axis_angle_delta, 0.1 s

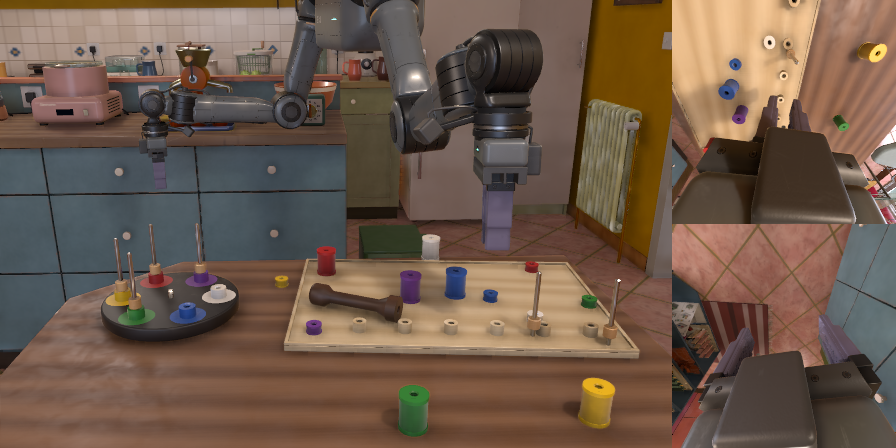R 497 -261 838, 0 0 -100, 0 -100 0, 94. L 102 815 995, 1 8 -100, 37 92 8, 20. Base. Camera 484 1438 1247, -26 -91 -31, -96 28 -1

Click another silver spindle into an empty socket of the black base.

right position: 0.0 0.0 0.0
left position: -3.5 2.3 -0.8; rotation: -0.99 0.12 0.02 3.5
base: 0.0 0.0 0.0
